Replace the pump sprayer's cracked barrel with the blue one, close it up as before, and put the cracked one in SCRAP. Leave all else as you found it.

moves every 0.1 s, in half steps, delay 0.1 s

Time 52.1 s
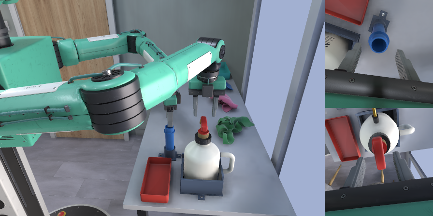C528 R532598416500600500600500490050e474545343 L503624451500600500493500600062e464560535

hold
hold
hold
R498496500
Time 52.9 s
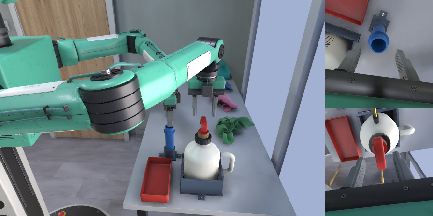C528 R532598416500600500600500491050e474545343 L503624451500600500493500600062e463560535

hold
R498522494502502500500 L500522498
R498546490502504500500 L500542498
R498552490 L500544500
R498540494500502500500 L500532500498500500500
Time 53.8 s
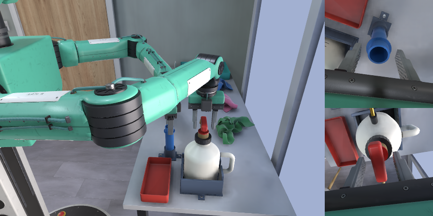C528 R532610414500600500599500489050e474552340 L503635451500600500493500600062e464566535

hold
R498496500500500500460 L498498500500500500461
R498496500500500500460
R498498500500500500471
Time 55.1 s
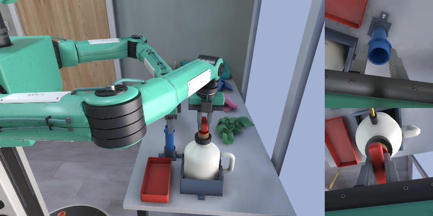C528 R532610414500600500599500489019e474552340 L503635451500600500493500600035e464566534

hold
R498462500 L498466500
R498424500e500486508 L500430502e500462502
R496388500e494446512 L502406512e496450508
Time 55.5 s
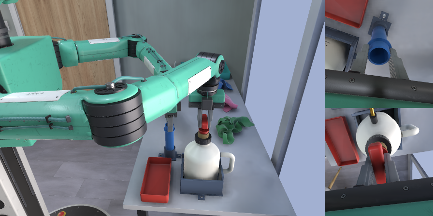C528 R532603414500600500599501489019e474550341 L503628452500600500493500600035e464563535

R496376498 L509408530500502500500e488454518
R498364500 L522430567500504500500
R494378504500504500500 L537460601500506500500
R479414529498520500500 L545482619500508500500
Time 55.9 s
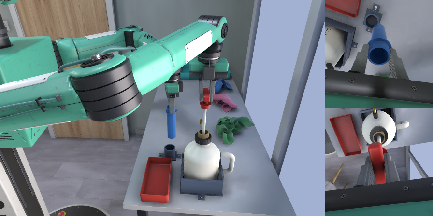C528 R532576414500600501599500488019e472535344 L508614465500600499495501600035e458556544

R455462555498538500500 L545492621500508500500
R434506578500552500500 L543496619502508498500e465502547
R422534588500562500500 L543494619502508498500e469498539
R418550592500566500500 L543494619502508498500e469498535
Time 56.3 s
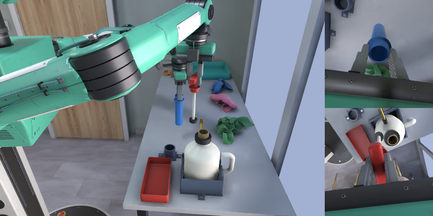C528 R520575430500600500589500454019e472531350 L518612491500600500502500600023e450556555

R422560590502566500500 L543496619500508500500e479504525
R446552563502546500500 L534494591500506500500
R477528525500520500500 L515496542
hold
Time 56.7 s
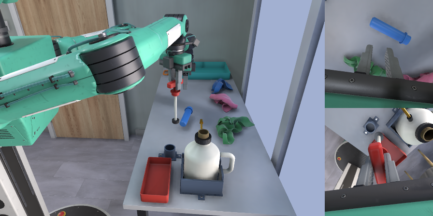C528 R509585444500600499569500427019e473533357 L524612510499600499506501600023e446557559

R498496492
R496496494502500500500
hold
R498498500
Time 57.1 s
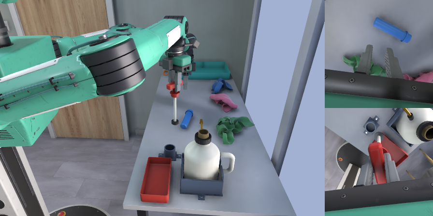C528 R509585443500600500568500427019e473533356 L524612509500600500506500600023e446557559

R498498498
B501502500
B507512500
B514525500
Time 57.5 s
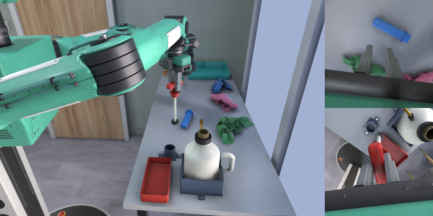C528 R509585444500600501569500427019e474533358 L525611510500600500506500600023e446557561

B519535500
B519535501
B515527501
B507513500
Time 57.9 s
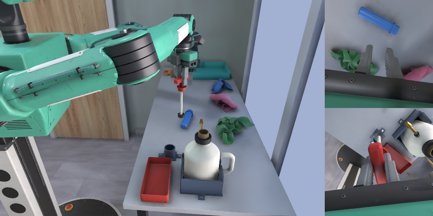C528 R518586461499600499569500427019e481533372 L533613527499600499505501600023e453557575

hold
hold
hold
hold
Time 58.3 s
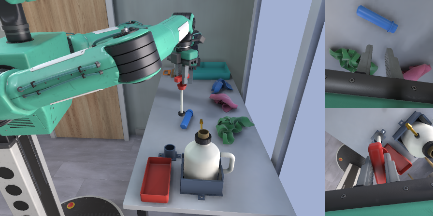C528 R516584457500600501569501427019e481533372 L532611524500600500506500600023e454556575

hold
hold
hold
hold
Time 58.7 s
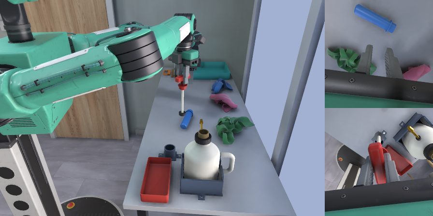C528 R517585460500600500569500427019e482533373 L533612526500600499506501600023e454557576

hold
R488512492500504500500 L502512506498522492537
R474526485500508500500 L506526516496546484500
R459542475500512500500 L507538520493566478500
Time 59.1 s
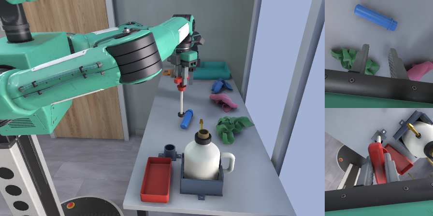C528 R516587458500600500567500426019e482534372 L533614527503600498517501599047e453557576

R451554467500516500500 L506544518489580474500e465528533
R453566465500516500500 L508548518483586472500
R459572471500512500500 L509546520479588475500
R469578479500510502500 L505548520477588479500
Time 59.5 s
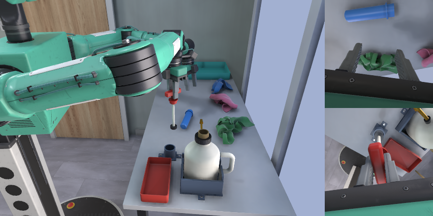C528 R506602452501600500558500419019e482539362 L536625532517597480574501567060e443566585

R478578487500506502500 L502548518474588483500
R488562490 L500550518472588489500
R494542494500502500500 L498556518470588493500e531546467
R496520496 L494570518470586497500
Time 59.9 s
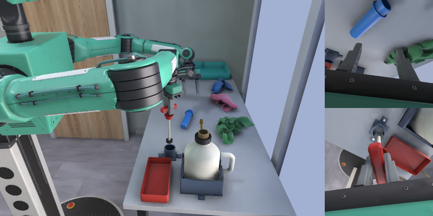C528 R503616450500600500555500417019e483546360 L536637536502588453600502508060e444576583

L492582518474578499500
L492578510482554500500
L494562504492526500500
L494534500498510500500
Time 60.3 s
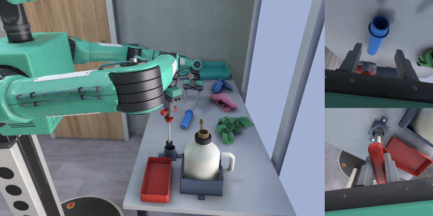C528 R503617450500600500555500417019e483546360 L535653539481581444595500468060e454587571

hold
hold
hold
hold
